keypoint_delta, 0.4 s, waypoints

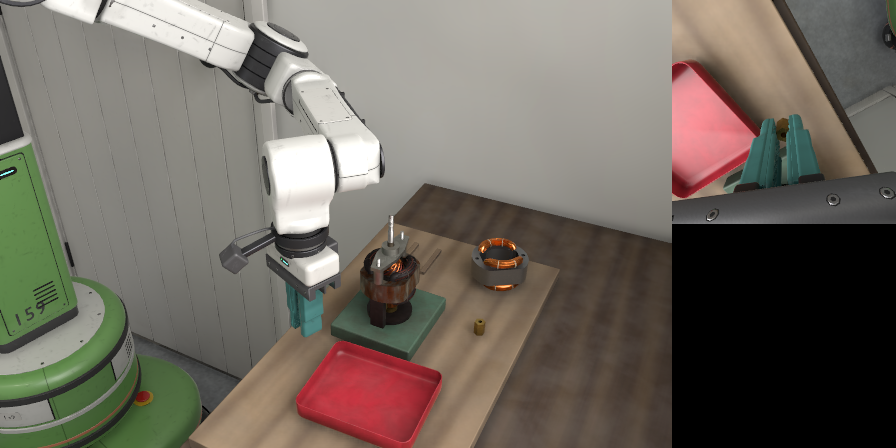R -56 602 700, 0 100 0, -61 0 79, 12. Camera 677, -1 54 84, 100 3 0

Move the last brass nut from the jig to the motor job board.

R498534500492500509508500491
